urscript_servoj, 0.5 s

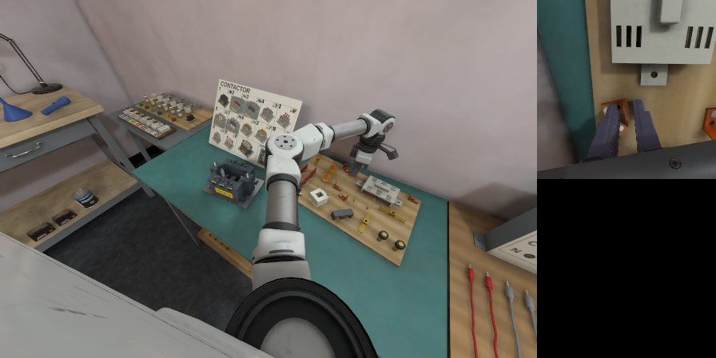R joints -23 94 93 70 85 88 50, 856 -130 34, 0 0 -100, -99 12 0, 17. Torso joints 609. Base. Head 20 47. Camera 245 27 551, 64 23 -73, 34 -94 0
servoj([-0.4058, 1.6412, 1.6235, 1.2285, 1.4889, 1.5424, 0.8762])
rq_move(215)
set_torso([0.609])
set_base([0.000, 0.000, 0.0000])
set_head([0.3449, 0.8202])

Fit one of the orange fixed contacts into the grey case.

rq_move(254)
